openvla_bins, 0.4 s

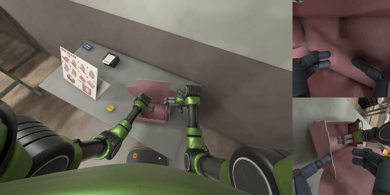R 148 53 873, -68 25 69, -72 -40 -57, 46, tips 0 -32 130, 12 31 130, -12 31 131. L 16 106 1021, 42 38 83, -90 4 43, 46, tips 0 32 129, 12 -31 131, -12 -31 131. Base. Camera 971, 0 -46 -89

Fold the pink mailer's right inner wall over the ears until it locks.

200 144 140 132 141 122 95 128 128 128 128 128 128 128 128 128 128 128 128 128 128 128 127 128 129 128 128 128 128 128 128 128 128 128 128
